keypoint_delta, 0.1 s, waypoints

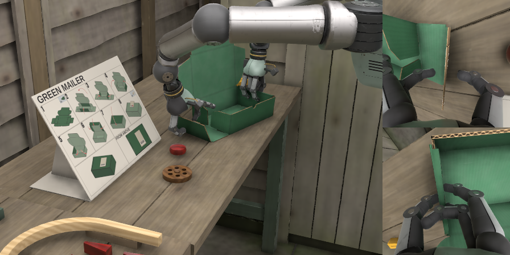R 234 649 1815, -6 100 -5, -70 -8 -71, 0, tips 0 -20 143, 23 2 142, 0 -25 88, -23 2 142. L 0 663 1566, 31 90 31, -63 44 -65, 39, tips 0 30 129, 23 -102 129, 0 -28 131, -23 -103 129. Base. Camera 702, 0 39 92, 100 -1 0

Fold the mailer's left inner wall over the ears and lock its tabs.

R500512499501499499501499499t500516494i500486491m500503514r500487492 L500503502496502498502498504t500500500i500501501m500501500r500502502 B500500500
